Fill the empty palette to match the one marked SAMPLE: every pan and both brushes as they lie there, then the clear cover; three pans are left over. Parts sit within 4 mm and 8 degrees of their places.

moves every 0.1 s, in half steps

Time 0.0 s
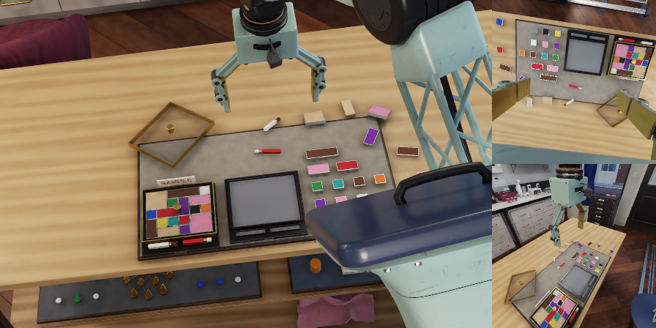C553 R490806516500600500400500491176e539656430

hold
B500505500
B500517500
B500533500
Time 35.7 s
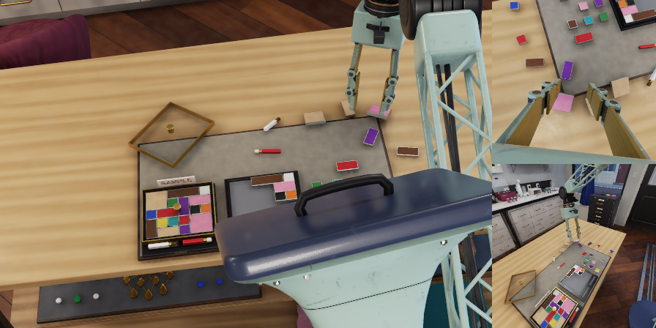C553 R550856557487592463406501534062e564717488

R552532551488514498500
R533534530492510499500
R516528513496504499500
R504516503
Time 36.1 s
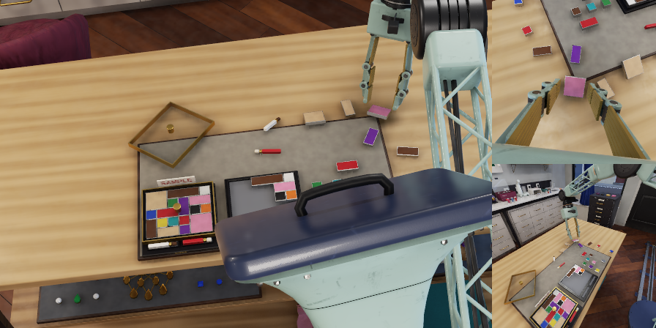C553 R558862565485589457409504540062e570736494

hold
R498500500
hold
hold
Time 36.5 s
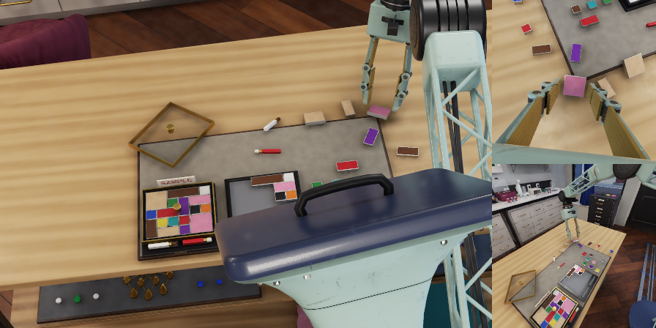C553 R558863565485589458408504540062e570736494

R496508497
R495516495502498502500
R495520493
R497514493
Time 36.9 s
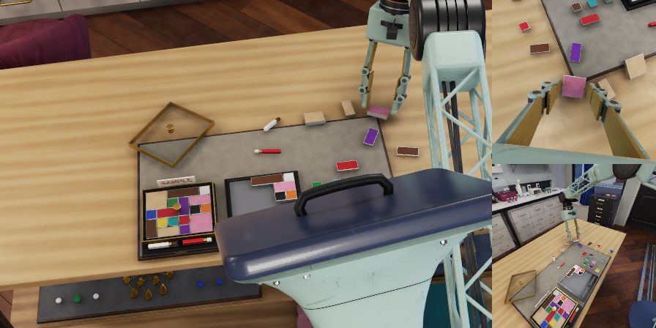C553 R557865564485589458408503539062e570736494

hold
hold
R500500500
R500502500500500500486
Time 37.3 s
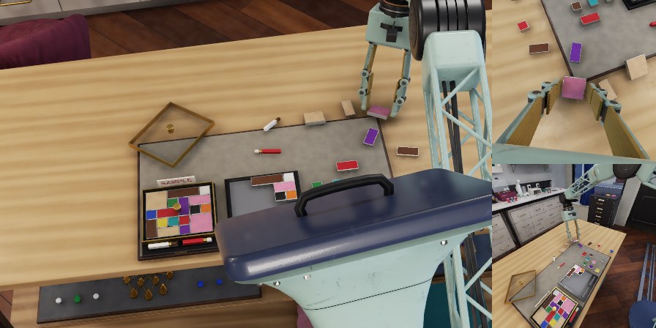C553 R557866563485589458408503539062e570736494

hold
hold
hold
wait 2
R500498500500500500496
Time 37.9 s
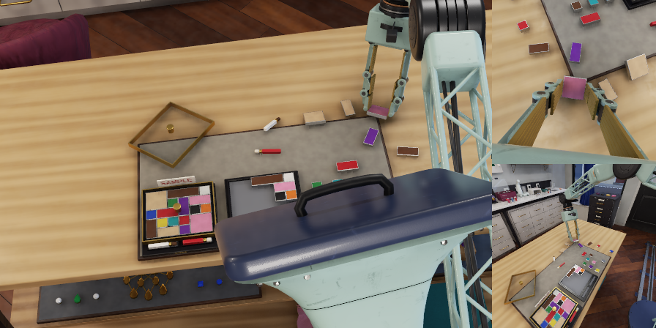C553 R557867563485589458408503539051e570736494

hold
hold
hold
R498488498
R493476493
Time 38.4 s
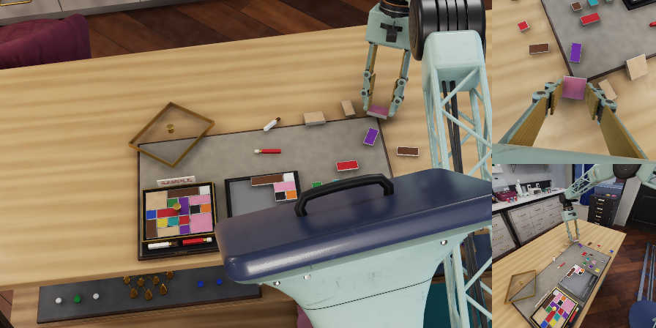C553 R556866563485589458408503539051e570735494

R478466474503506496500
R460466451504512490500
R443468430507522485500
R434472420507528483500
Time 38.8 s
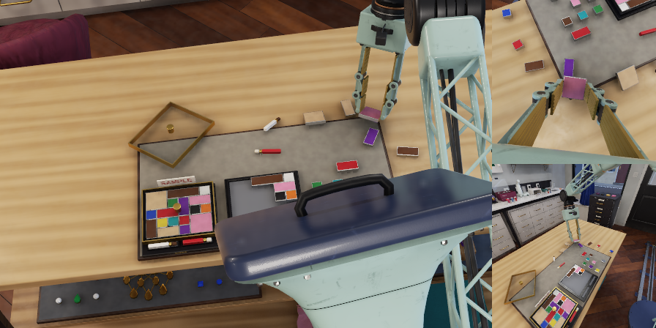C553 R549860554486591462412506547051e565717488

R431478415509530483500
R431482415509532483500
R431486415509532483500
R431490417507534485500
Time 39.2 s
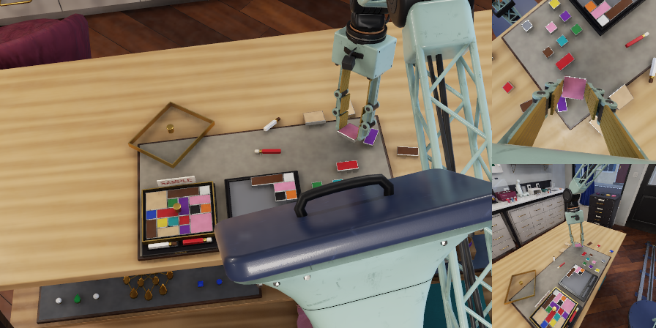C553 R537857539489595471425511565051e554694475

R429492415507534485500
R431492415508534487500
R429494415510532488500
R429496415510534489500
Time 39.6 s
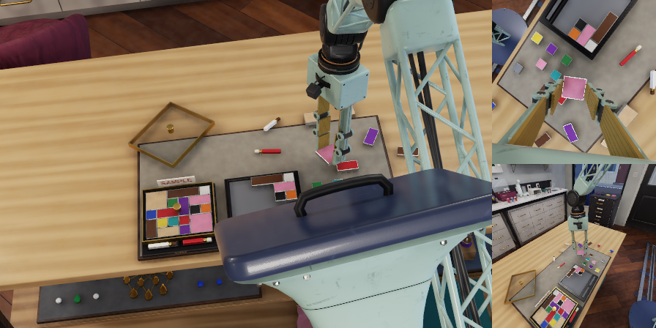C553 R521855519493598482446512584051e542680463

R429500415510534489500
R431502415510534491500
R431504415510534491500
R431506417511534494500
